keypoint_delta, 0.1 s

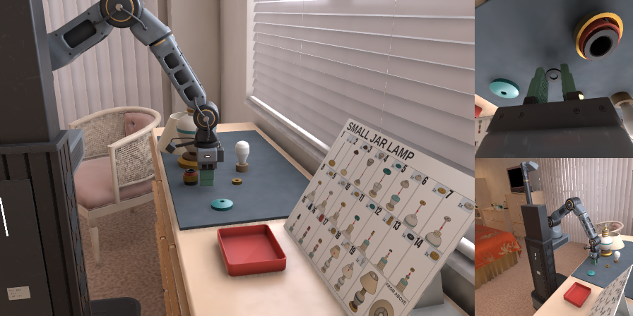R -85 458 1127, -1 100 0, -10 0 99, 24. Base. Camera 498, 0 33 94, 100 0 0

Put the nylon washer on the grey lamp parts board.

R500511500500501504501501495
